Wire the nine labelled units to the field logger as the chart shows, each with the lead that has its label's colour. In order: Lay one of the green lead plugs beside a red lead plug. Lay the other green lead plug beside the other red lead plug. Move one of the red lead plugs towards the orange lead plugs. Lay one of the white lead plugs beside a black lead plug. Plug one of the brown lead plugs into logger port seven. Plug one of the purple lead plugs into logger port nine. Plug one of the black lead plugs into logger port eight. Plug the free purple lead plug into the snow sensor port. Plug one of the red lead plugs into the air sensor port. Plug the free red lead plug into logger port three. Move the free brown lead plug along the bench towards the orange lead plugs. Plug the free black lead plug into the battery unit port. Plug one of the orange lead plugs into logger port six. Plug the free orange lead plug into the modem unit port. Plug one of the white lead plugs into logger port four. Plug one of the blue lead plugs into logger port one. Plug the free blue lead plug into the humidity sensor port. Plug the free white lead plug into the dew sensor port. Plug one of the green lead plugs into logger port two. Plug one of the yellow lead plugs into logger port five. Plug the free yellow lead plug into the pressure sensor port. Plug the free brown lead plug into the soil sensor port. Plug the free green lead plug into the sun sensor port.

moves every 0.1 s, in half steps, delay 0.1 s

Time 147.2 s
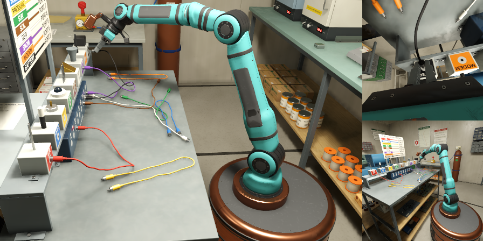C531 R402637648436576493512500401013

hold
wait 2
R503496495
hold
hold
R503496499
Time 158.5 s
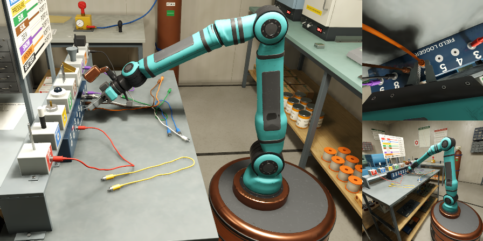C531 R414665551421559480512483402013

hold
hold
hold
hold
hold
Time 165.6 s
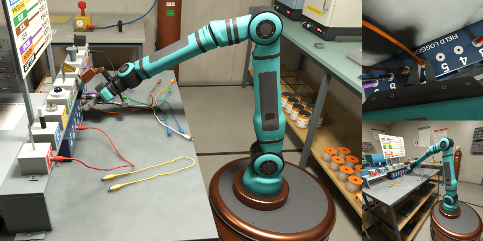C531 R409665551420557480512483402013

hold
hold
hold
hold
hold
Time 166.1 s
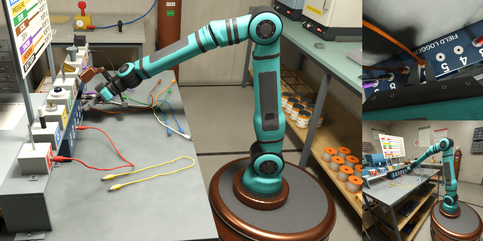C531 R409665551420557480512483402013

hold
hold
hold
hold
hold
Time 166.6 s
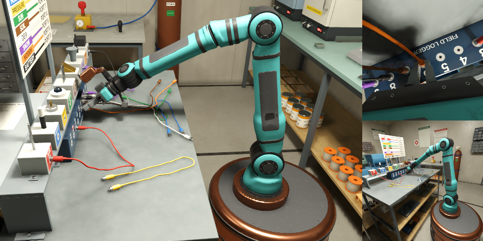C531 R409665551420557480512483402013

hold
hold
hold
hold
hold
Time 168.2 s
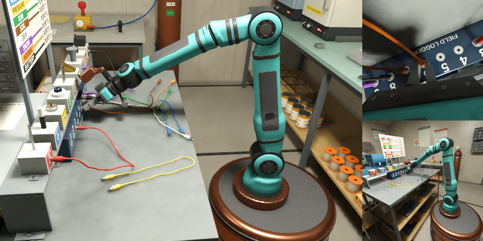C531 R409665551420557480512483402013

hold
hold
hold
R504496500
R519488503
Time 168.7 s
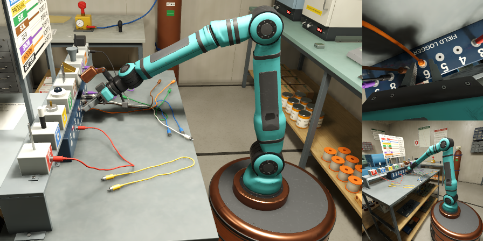C531 R409665551420556480512482402031

R538478509
R573458521501502498500
R603442533501508498500
R627434550502516496500
R636436564504526497500
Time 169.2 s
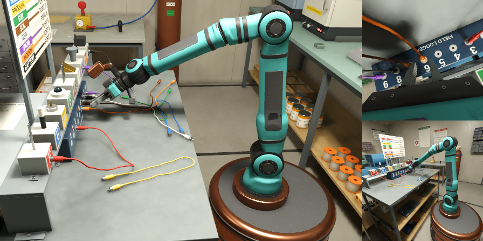C531 R419660554420557481511482402031

R627452573505532496500
R613466577503538495500
R597480577503540495500
R585486575503540495500
R577492573503540495500
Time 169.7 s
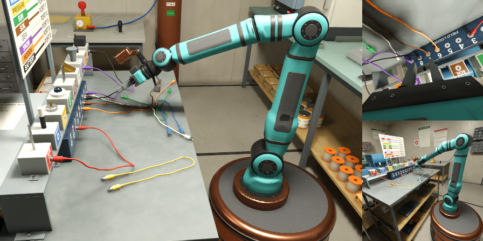C531 R444650568419559500488484402031

R572496573504542493500
R572500577502546492500
R573500587502550492500
R576502595502556492500
R583506613501566489500
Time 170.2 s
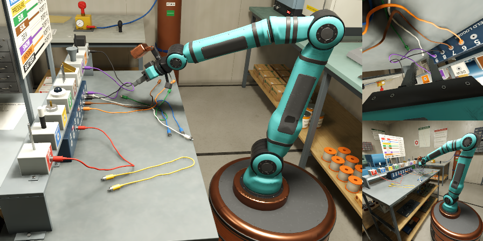C531 R460649584426563525458486410031

R592510629500578487500
R596512642499586486500
R595512649496592486500
R590514653494596486500
R585518655493598487500
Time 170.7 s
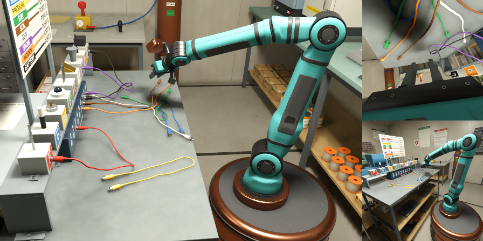C531 R478652611455568557417491445031

R580524655491600486500
R577530653491598488500
R568540636490590490500
R556550616490578493500
R539552580494554494500
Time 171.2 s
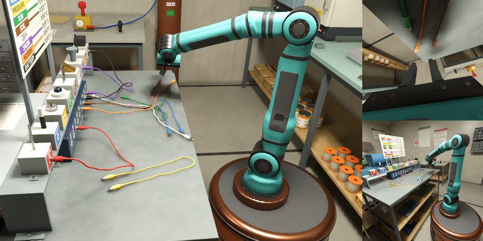C531 R493656640501575567400496506031

R522550548497534496500
R509534521
hold
hold
R503498499
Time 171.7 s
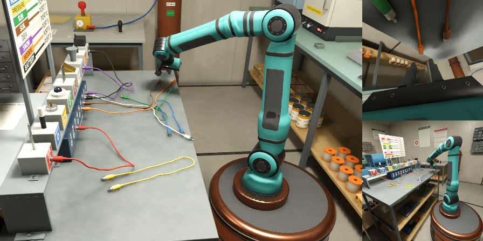C531 R499666654524577560407499537031

hold
hold
R501510498497506501500
R499524497495512502500
R497540496495516502500
R497548496495516502500
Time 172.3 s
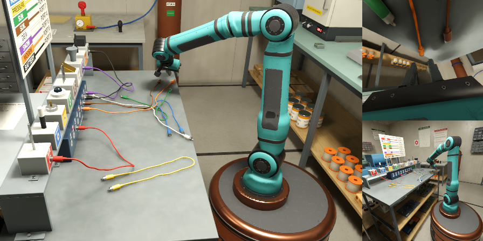C531 R499669654526578558409500541031

R498544495496512500500
R500534496497508501500
R502520496
R501508498499502502469
hold
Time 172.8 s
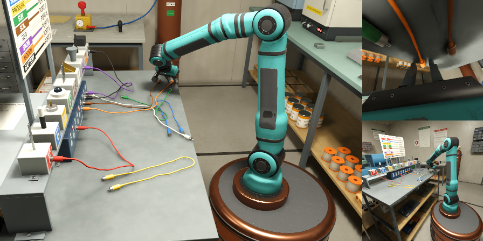C531 R499677654529579554412501547031

R501496498500500500500
R503496499
hold
R501478498500498500500
R499454497500494500500
R495412493500480500500
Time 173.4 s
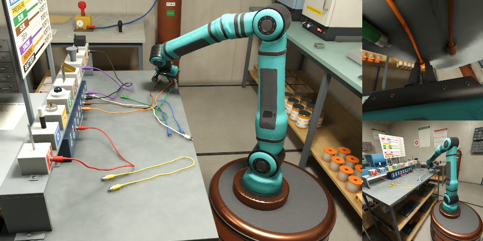C531 R499677654529579554412501547013

R490378490500466500500
R482350483502452501500
R475334480501440503500
R468332476501430503500
R460332474501422503500
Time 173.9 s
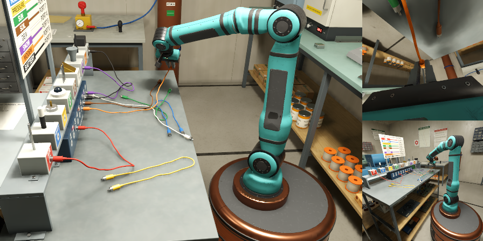C531 R496652652515579559403501524013

R448342470501414503500
R438354464499406502500
R428378461500402500500
R420402459502402501500
R410432456501402503500
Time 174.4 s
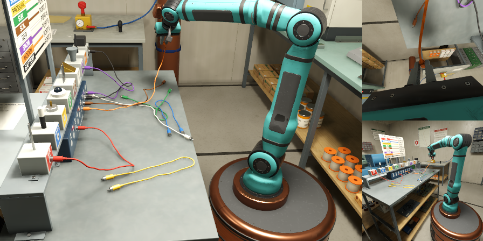C531 R486623646481580557405500468013

R399454455501402503500
R388480451498400504500
R377502450499400502500
R365528450498406504500
R357548450498414504500
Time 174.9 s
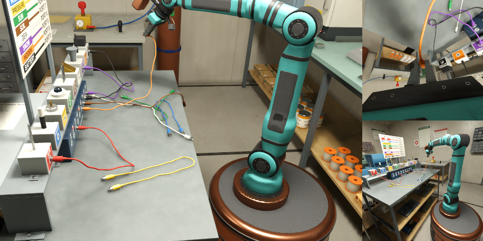C531 R463611635446579527456501410013

R354570455497432505500
R354586463497450505500
R359594467497466505500
R360594470499476506500
R367580474500482504500
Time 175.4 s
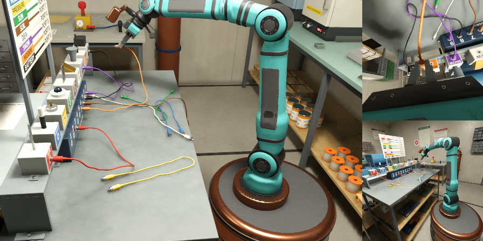C531 R432625626437578498503500400013

R374562477
R399538484499494502500
R425520487
R459506492
R482500495
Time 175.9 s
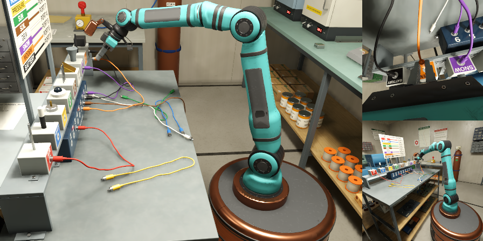C531 R408637622437577492512500401013

hold
hold
hold
hold
hold
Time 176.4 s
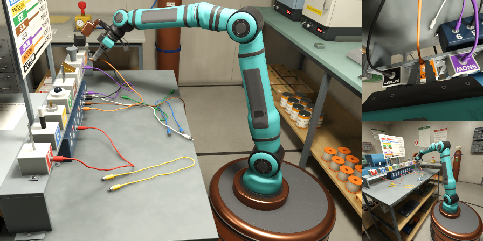C531 R405638621436577492512500401013

hold
hold
hold
hold
hold
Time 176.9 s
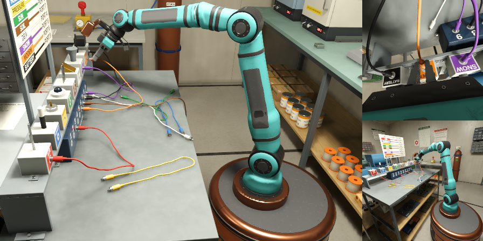C531 R405638621436577492512500401013

hold
hold
hold
hold
hold
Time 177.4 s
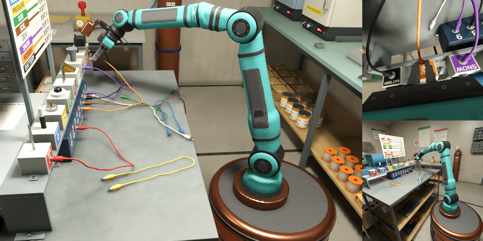C531 R405638621436577492512500401013

hold
R502494496500498496500
R503492495502498492500
R498492495
R491494495
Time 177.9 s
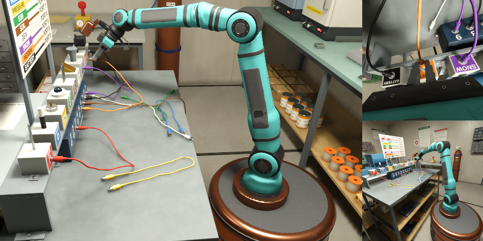C531 R405637621438578492512500401013

R486496497
R483498498
R484498496
R481496497
R480498496
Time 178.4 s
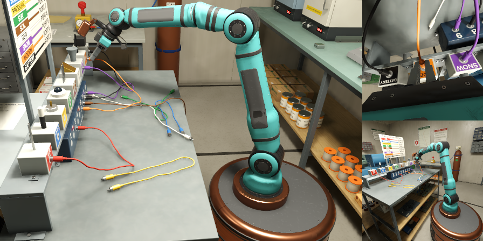C531 R402637620439579492513500401013

R475498496
R481498497
hold
hold
hold
